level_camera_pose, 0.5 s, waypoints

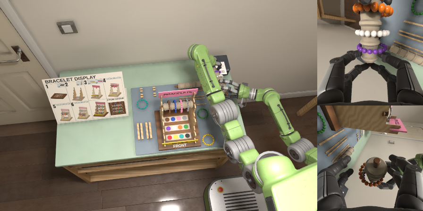R 346 1263 681, -93 21 31, -24 -97 -8, 89, tips 19 -53 147, 18 53 147, -18 52 147, -18 -52 147. L 307 1245 795, 46 87 20, -81 50 -31, 29, tips 19 22 145, 18 -23 146, -18 -10 144, -18 9 144. Base. Camera 1474, 1 91 42, 100 -1 0
R586816420407521531476403492089t500500500i500500500m500500500r500500500 L577811449546587520419550469029t500500500i500500500m500500500r500500500 B500500500

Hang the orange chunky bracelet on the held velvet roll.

R593814418407521531476403492090t500501500r500499500 L577811449546587520419550469014t500470485i499540477m500525486r500478489
